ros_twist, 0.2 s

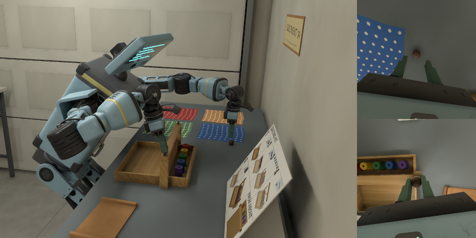R 421 -371 169, 29 5 -96, 17 -99 0, 25. L 683 105 64, 0 1 -100, -9 -100 -1, 46. Base. Camera 601 -1490 662, -11 94 -32, 99 13 3

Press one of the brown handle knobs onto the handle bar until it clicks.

right_twist: {linear: {x: 0.000, y: -0.001, z: -0.022}, angular: {x: 0.00, y: 0.00, z: 0.00}}
right_gripper: {position: 0.000}
left_twist: {linear: {x: 0.000, y: 0.000, z: 0.000}, angular: {x: 0.00, y: 0.00, z: 0.00}}
left_gripper: {position: 0.046}
cmd_vel: {linear: {x: 0.000, y: 0.000}, angular: {z: 0.00}}
